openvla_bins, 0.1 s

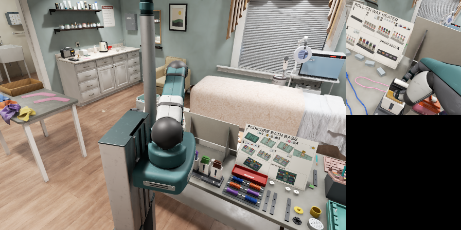R 3 191 1344, -33 71 62, 56 -38 74, 9, tips 17 31 124, 16 64 125, 6 45 62. Base. Camera 958, 1 -89 -46

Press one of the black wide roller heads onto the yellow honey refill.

128 128 129 128 128 128 0 128 128 128 128 128 128 128 128 128 128 128 128
